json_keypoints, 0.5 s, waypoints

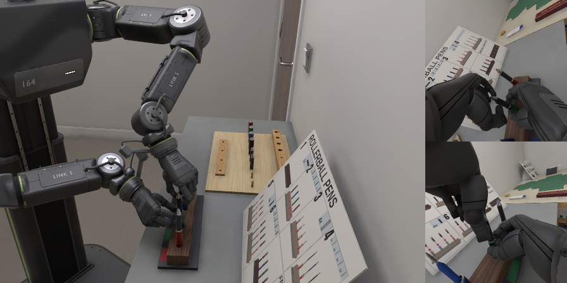R 543 13 73, 57 62 -53, 73 -68 0, 8, tips 12 28 105, 20 49 105, 5 49 105, -8 36 47, -18 35 43. L 545 15 116, 2 10 -100, -98 17 0, 11, tips 15 -23 90, 14 -57 92, 5 -36 62, -8 -34 55, -18 -33 49. Base. Camera 977 -480 616, -51 73 -46, 81 58 2
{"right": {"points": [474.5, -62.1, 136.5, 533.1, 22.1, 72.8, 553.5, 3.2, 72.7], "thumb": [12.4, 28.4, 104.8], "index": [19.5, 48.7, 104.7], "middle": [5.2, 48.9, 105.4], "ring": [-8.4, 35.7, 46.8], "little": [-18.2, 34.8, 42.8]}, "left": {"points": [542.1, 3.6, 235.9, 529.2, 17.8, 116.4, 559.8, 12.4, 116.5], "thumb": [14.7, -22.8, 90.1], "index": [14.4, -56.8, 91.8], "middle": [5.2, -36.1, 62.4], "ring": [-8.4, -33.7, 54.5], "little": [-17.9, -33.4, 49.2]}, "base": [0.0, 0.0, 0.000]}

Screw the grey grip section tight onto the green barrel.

{"right": {"points": [474.3, -62.6, 136.5, 535.8, 19.0, 72.8, 550.4, 5.5, 72.8], "thumb": [12.1, 45.5, 98.7], "index": [18.2, 40.8, 101.7], "middle": [4.7, 40.4, 101.2], "ring": [-8.5, 35.8, 46.5], "little": [-17.9, 34.8, 42.8]}, "left": {"points": [540.6, 2.5, 235.0, 531.7, 9.2, 114.9, 555.1, 17.6, 116.2], "thumb": [14.7, -28.8, 88.3], "index": [14.8, -50.6, 89.2], "middle": [5.2, -36.2, 60.1], "ring": [-8.4, -33.5, 53.6], "little": [-17.6, -32.7, 48.3]}, "base": [0.1, 0.0, 0.000]}
